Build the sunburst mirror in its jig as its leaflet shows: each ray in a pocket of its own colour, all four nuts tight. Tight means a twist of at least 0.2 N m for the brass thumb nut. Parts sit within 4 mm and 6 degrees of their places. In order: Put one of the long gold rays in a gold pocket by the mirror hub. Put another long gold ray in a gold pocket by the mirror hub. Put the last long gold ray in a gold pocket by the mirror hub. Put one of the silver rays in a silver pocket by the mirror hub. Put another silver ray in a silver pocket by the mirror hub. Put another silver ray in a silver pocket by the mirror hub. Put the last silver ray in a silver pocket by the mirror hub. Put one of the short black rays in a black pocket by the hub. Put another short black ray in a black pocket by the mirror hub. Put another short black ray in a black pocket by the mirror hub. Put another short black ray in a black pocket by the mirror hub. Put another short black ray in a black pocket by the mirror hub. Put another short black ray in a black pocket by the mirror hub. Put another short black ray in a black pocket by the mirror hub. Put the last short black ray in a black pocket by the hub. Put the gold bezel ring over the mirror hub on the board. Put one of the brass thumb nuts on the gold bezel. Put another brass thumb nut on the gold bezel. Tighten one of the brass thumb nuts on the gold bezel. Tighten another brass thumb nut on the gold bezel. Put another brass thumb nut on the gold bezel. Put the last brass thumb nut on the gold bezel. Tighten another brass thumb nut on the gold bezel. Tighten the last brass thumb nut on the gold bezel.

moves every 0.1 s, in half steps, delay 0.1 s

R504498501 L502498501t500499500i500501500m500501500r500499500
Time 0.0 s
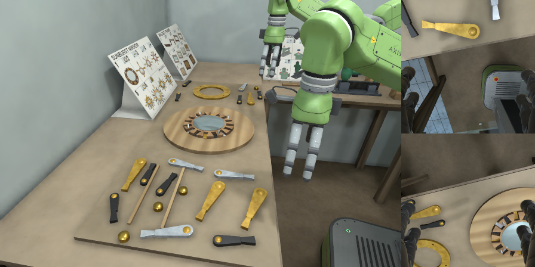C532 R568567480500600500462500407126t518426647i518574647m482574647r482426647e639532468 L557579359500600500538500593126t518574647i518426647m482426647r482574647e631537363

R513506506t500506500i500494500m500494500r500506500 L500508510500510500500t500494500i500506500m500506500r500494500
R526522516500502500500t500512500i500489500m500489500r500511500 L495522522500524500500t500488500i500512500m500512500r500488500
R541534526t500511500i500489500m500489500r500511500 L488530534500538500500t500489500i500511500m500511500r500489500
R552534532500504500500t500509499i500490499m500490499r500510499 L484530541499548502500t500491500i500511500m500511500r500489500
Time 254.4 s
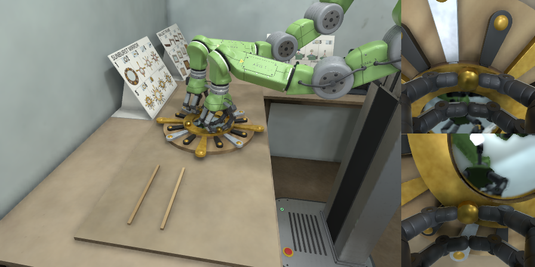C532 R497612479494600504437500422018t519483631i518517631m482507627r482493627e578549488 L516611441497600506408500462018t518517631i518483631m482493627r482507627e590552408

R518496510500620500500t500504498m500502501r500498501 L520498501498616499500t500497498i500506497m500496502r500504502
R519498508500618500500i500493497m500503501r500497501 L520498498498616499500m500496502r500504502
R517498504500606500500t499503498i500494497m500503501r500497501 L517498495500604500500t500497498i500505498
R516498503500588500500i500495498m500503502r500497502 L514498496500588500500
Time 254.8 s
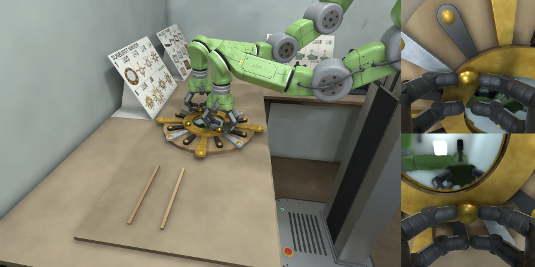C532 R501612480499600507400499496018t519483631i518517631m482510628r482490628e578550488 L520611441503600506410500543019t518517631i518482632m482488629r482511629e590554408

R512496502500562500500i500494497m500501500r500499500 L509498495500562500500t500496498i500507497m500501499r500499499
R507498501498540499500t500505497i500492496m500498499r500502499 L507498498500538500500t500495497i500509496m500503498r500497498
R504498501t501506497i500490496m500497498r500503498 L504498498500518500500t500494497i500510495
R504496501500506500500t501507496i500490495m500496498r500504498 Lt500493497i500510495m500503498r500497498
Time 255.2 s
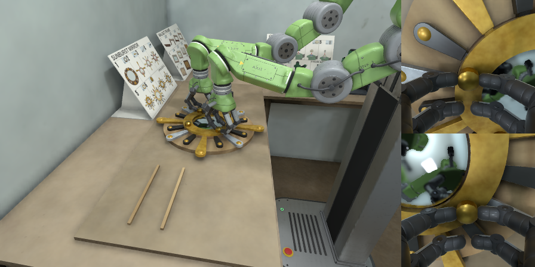C532 R503612480502600507407500536018t518482631i518517631m482510628r482490628e578550487 L522612440505600505434500575018t518517631i518483631m482489628r482510628e590555408

hold
Rt500507497
Ri500491496m500500501r500500501 Lt500494497
Rt499506497i500492496m500501501r500499501 Lt500495497i500509496m500500501r500500501
R502496501497496500500t500503498i500496498 L502496501500498500500t500497498i500505498
R502498501499492502500t501500500i500499500m500500499r500500499 L502496501500494500500t500499500i500501500m500500499r500500499
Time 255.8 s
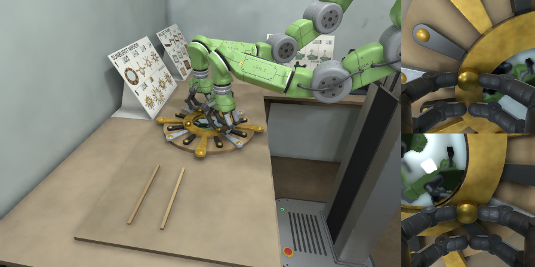C532 R503612480502600507407500537018t519482631i518517631m482508628r482492627e578550487 L521612440505600505434500575018t518517631i518483631m482491627r482508627e590555408

R500496503500480500500t500499500i500501500m500500499r500500499 L500496503499480502500t500501500i500499500m500499499r500501499
R497496503500460500500t500499500i500501500m500502500r500498500 L498496506499460502500t500502500i500499500m500498500r500502500
R492496501500432500500t500498499i500502499m500503500r500497500 L494496508500434500500t500502499i500498499m500497500r500503500
R487496500500404500500t500497499i500502499m500503500r500497500 L489498507500408500500t500503499i500498499m500496500r500504500
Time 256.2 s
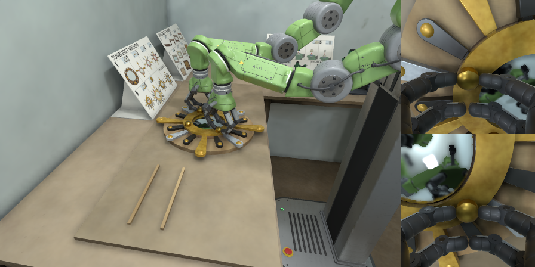C532 R502611481501600507402500522022t519480631i518519632m482508627r482492627e578550488 L521611440504600505423500564022t518519632i518481632m482490627r482509627e590555408

R485498496500388500500t500496500i500503499m500504500r500496500 L486498504500392500500i500497499m500496500r500504500
R487498494500382500500t500498500 L486498501500386500500
R488498490500382500500t500501500i500501500m500506502r500494502 L486498499500386500500i500500499m500496502r500505502
R489498488500382500500t500502500i500499500m500506503r500494503 L485500496500386500500t500499500i500502500m500495503r500505503
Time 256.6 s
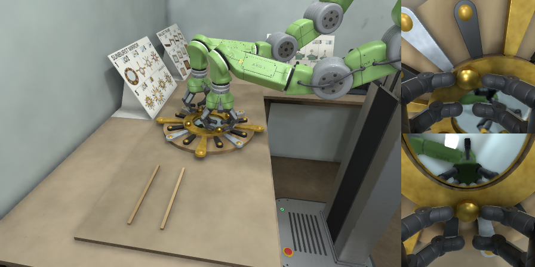C532 R499611480496600506414500449028t519477631i518521631m482513627r482487627e578549487 L518611441500600507400500497028t518522631i518478631m482486627r482513627e590553408

R494500485500382500500t499502500m500506503r500494503 L488500493500386500500i500502500r500505503e497496500
R498500483500380500500 L489498488502386501500m500497502e500500500
R501498483500380500500t500501500 L491498485499386502500m500498501r500502501
R504498483500382500500 L494498485499386502500
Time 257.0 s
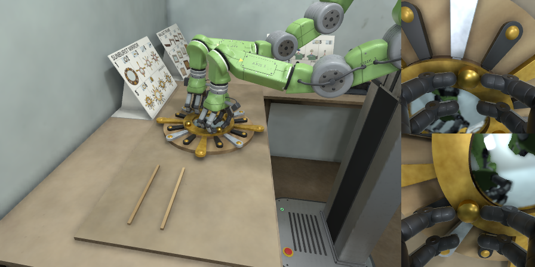C532 R497611477493600501483500402026t518479631i518521631m482519630r482481630e578548487 L514611440495600505435500424025t518521631i518479631m482481630r482519630e590551408

R508498484500382500500 L499498486500388500500r500501500
R510498485499382502500 L501498483502388501500
R513498487499382502500 L504498483500386500500
R518498491500380500500 L508500484500386500500
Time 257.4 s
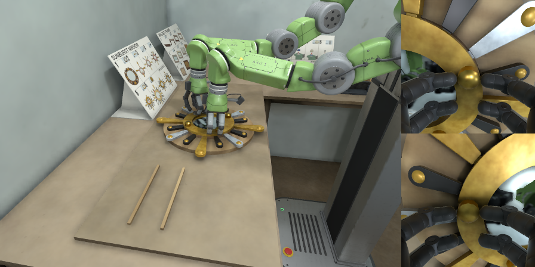C532 R497611473494600496563500422025t519479631i518521631m482520630r482480630e578546487 L513611436493600499511500401025t518521631i518479631m482480630r482520630e590549408

R521498494500380500500 L511498486500386500500
R520498498500382500500 L514498489500386500500
R520498501500382500500 L518498491500386500500
R520498504500382500500 L518498494500388500500
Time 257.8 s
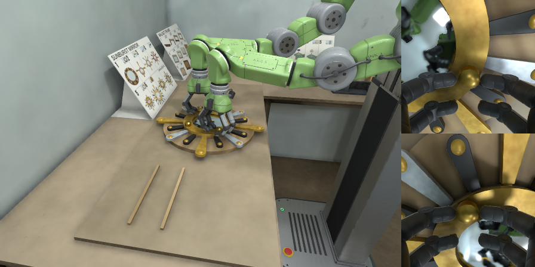C532 R501611471499600493600500498025t519479631i518521631m482520630r482480630e578545487 L515611433496600494581500441025t518521631i518479631m482480630r482520630e590546408

R518498507500388500500 L518498497500386500500
R514500509500402500500 L520498501500386500500
R511500509500426500500e497500500 L517500504500394500500
R508500506500454500500 L515500507500406500500
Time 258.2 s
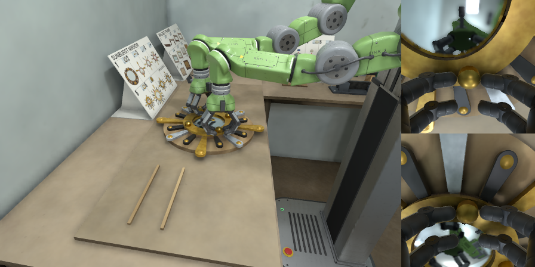C532 R504611472505600495572500570025t519479631i518521631m482520630r482480630e578543487 L519611432501600493598500519025t518521631i518479631m482480630r482520630e590542408

R505500504500476500500 L511498506500426500500
L509498505500452500500
L506500502500476500500
hold
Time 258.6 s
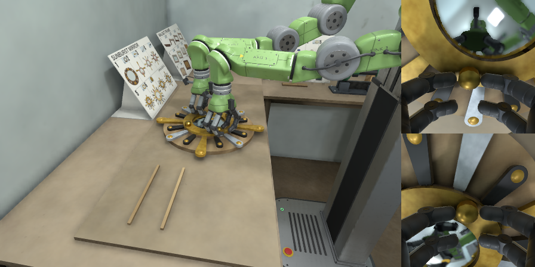C532 R505611473506600496554500584025t519479631i518521631m482520630r482480630e578544487 L521611433505600495574500567025t518521631i518479631m482480630r482520630e590540408

hold
R502498501500504500500t500504500i500497500m500498500r500502500 L500498500500506500500t500497500i500503500m500502500r500497500
R500498500500512500500t500506500i500495500m500495500r500505500 L500498500500512500500t500494500i500505500m500505500r500495500
R500498497502532501500t500501500i500495500 L500498497500530500500i500506500
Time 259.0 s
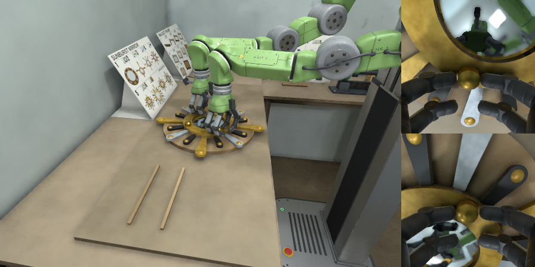C532 R505611473506600496555500583024t519480631i518520631m482519630r482481630e578544487 L521611433505600495573500569024t518520631i518480631m482481630r482519630e590539408

R497498495502554501500t500502498i500496498m500497499r500503499 L495498496500554500500t500498498i500505497m500503498r500497498
R492498494500584500500t500509494i500486492m500489493r500511493e497500500 L489498494500584500500t500492494i500514491m500511493r500489493e499520502
R488498493499608502500t500516491i500479486m500482488r500518488 L487498494500606500500t501486491i500522485m500518488r500481488
R484498495499620502500t500517490i500476484m500482488r500518488 L484498497499616502500t501484490i500524483m500518488r500482488
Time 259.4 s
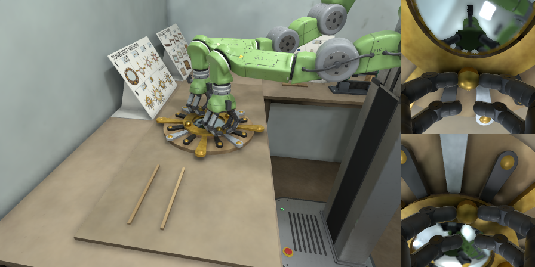C532 R504611472504600495582500557020t519481631i518517631m482513628r482487628e578544487 L520611432503600494593500537019t518518630i518482631m482487628r482513628e590542408

R483496499500622500500t499518490i500475484m500487493r500513493 L483496502500620503500t500483491i500525485m500513494r500487494
R482496503500624500500t499516491i500476486m500489495r500511495 L485494506502622501500t499484492i500523487m500511496r500489496
R484496507499624502500t499515492i500477487m500490496r500510496 L485496509500620500500t499486492i500522488m500509496r500491496
R487498510499622502500t500512493i500480489m500493496r500507496 L487496513500620500500t500489493i500518490m500505497r500494497
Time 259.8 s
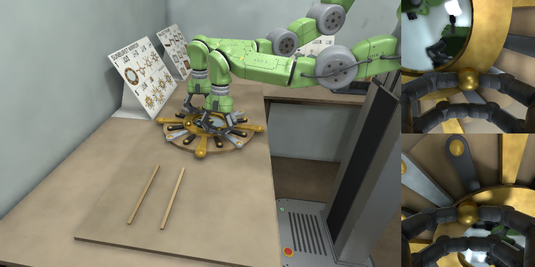C532 R500611472498600494596500473018t518483631i518518631m482506626r482494626e578546487 L516612433497600494589500454017t518516631i518483631m482494625r482506626e590546408

R489498514500622500500t501509495i500484491m500497498r500503498 L490496515500620500500t500492495i500514493m500501499r500498499
R492498516500622500500t501507497i500487494m500501500r500499500 L493496518500620500500t501494496i500511495m500499501r500501500
R493498518500622500500t500505497i500490495m500503501r500497501 L498496519500620500500t500495497i500508496m500497502r500503501
R498498519500622500500t500504498i500492496m500504502r500496502 L503496518500620500500t500496498i500506497m500496502r500504502
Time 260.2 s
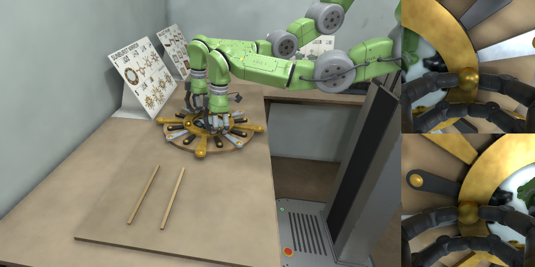C532 R497611474494600497540500408019t519483631i518518631m482507626r482493626e578548487 L514612436493600498522500402018t518517631i518483631m482493626r482506627e590549408

R502498520500622500500t500503498i500493497m500504502r500495502 L506498518500620500500t500496498i500505498m500495502r500505502
R508498519500624500500t500503499i500493497m500504502r500496502 L510498516500622500500t500497498m500496502r500504502
R512498517500624500500m500502501r500498501 L511498514500622500500
R514498514500622500500t500505497i500490495m500498499r500502499 L517498511500620500500t500496498i500508497m500501500r500499500
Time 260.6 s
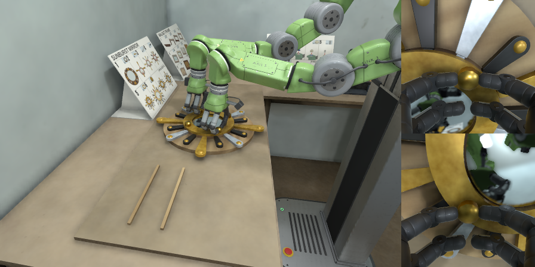C532 R497611478493600503454500411020t518483631i518519631m482511628r482488628e578549488 L514611440494600504440500420019t518518631i518482632m482488629r482511629e590551408

R516500513500620500500t500507496i500488494m500496498r500504498 L519498508498620499500t500494497i500510495m500503498r500497498
R518500510500608500500i500487493m500495497r500505497 L519498505498620499500i500511495m500504498r500496498
R516498505500588500500t500508496 L519498502500618500500
R512496502500562500500i500488494m500498499r500502499 L518496497500606500500t500494497
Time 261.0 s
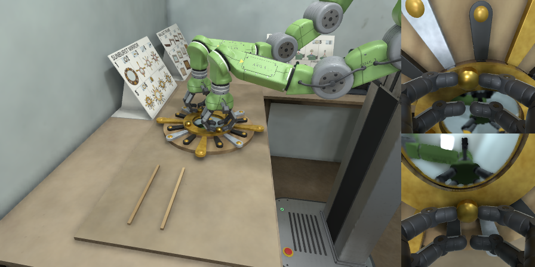C532 R500612481498600507403499475018t518483631i518517631m482508627r482491627e578550488 L518612441499600507400500495019t518517631i518482631m482490628r482509628e590553408

R508496499498538499500t500507497i500489495 L515498494500588500500
R505498497500518500500i499490496m500501501r500499501 L509498492500562500500
R504498495500506500500t500506497i499491496m500502501r500498501 L505498494500540500500t500495498i500509496m500499501r500501501
Rt500505497i499493497m500503502r500497502 L503498497500520500500t500496498m500498501r500502501
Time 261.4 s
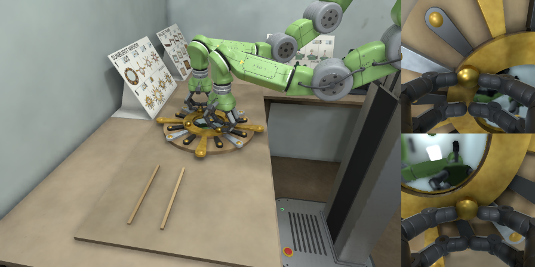C532 R501611482500600507400500507018t518483632i518517631m482507626r482492626e578550488 L521611441503600506417500555019t518517631i518482632m482492627r482508627e590554408

Rt500504498i499494498m500504502r500497502 Li501508496m500497501r500503501
Ri499495498r500497502 Lt500497498i501507496m500497501r500503501
R502498494t500503498i499495498
R501498498500500500500i499495498
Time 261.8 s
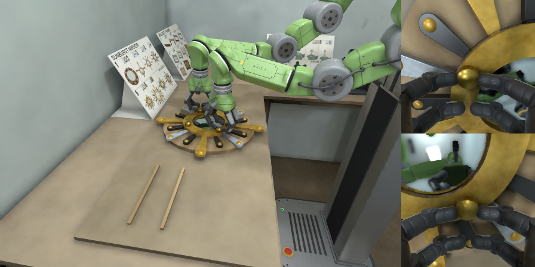C532 R501611481500600507400500508018t518483632i518517631m482511629r482489629e578550488 L521612441504600506422500562019t518517631i518482632m482489629r482511628e590554408

Ri499495497
hold
hold
R503498500500500500500i499495498
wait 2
R501498498i499495498
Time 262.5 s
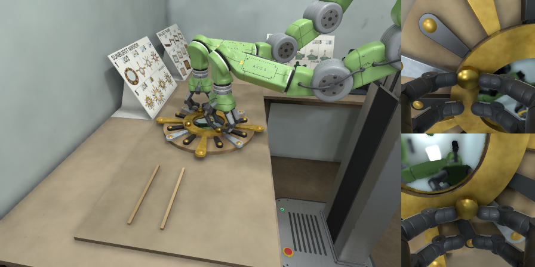C532 R501612482500600507400500509018t518482631i518517631m482512629r482488629e578550488 L521612441504600506422500562019t518517631i518482632m482488629r482511629e590554408

Ri499495498 Lt500497499
R501498496500496500500t500502499i499498499 L501498498500496500500t500499499i500504498
R501496493500492500500t500499500i500501500 L500498500500492500500t500500499i500500501
R498496493500476500500m500501500r500499500 L497496500500478500500t500501500i500499500m500499500r500501500
R495496493500456500500t500498500i500501500m500502500r500498500 L496496502500458500500t500502500i500498500m500498500r500502500
R494496495500432500500t500498500i500502500m500503500r500497500 L493496502500432500500t500502500i500498499m500497500r500503500
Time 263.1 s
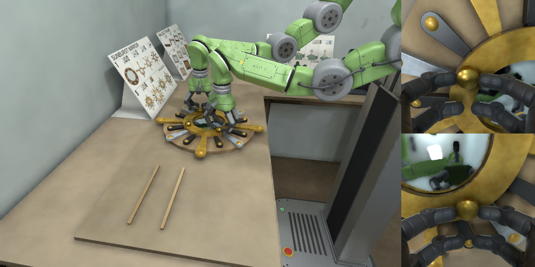C532 R501611481500600507400500501021t518481632i518518631m482512629r482488629e578550488 L521611441504600506417500556022t518518631i518480633m482488629r482512629e590554408

R491496495500410500500t500497499i500503499m500504500r500496500 L489498504500410500500t500503500i500497499m500496500r500504500
R489498494500398500500i500503499 L486498501500396500500
R489498491502394501500t500499500 L487500500500392500500m500497500r500503500
R490498490500398500500t500501500i500499500m500503501r500497501 L487498497500398500500i500502500m500497501r500504501
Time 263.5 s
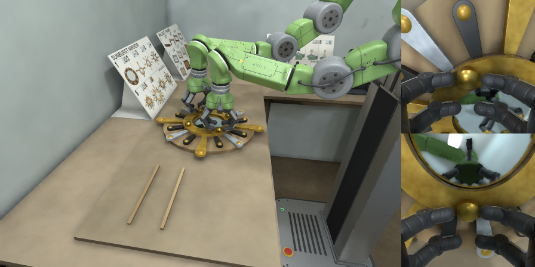C532 R498611480496600506417500444027t518478631i518521630m482516629r482484629e578549488 L518611441500600507400500499028t518521631i518477632m482484629r482515629e590552408

R493500489500408500500m500503501r500497501 L489500494500408500500t500499499i500502499m500497501
R496500492500430500500m500503501r500497501 L492500494500430500500i500502499r500503501
R502500494500456500500t500501500m500502501 L497500497500456500500t500499500m500498501
R503498497499478502500 L498498499500478500500r500501501
